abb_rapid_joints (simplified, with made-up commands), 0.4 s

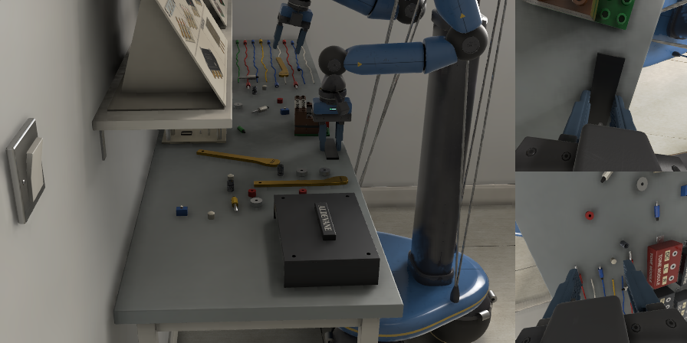R joints 5 -24 138 0 -100 -95, 323 -236 939, 25 -2 -97, 97 1 25, 60. L joints -6 -30 117 0 -87 -86, 245 198 794, 0 0 -100, -100 3 0, 31. Torso joints 741. Base. Camera 505 1878 1505, -4 -91 -42, -100 5 -1
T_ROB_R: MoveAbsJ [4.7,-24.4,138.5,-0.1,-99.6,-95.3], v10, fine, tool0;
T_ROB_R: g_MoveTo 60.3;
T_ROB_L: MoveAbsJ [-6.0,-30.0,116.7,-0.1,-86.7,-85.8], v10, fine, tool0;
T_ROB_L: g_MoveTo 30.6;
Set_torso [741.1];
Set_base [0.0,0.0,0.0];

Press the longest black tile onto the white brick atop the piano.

T_ROB_L: MoveAbsJ [-9.6,-29.8,125.0,-0.2,-95.4,-82.7], v150, fine, tool0;
T_ROB_L: g_MoveTo 20.3;
Set_base [0.0,-0.1,0.0];
